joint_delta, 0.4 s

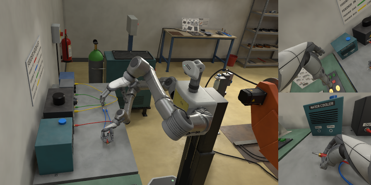R joints 42 58 -82 113 -11 -29 135, 577 -96 906, 7 68 -73, 100 -4 5, 1, tips 18 38 122, 19 62 123, 7 47 72, -11 45 63. L joints 105 64 -57 117 89 -98 77, 579 142 1406, 0 0 -100, -100 0 0, 104, tips 9 10 133, 25 -112 135, 6 -113 135, -11 -113 131. Torso joints 794. Base. Camera 740 1125 2019, -25 -84 -48, -97 23 9

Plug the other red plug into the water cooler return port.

R504503498505505499498499t503524489i505478486m500501496r500501497
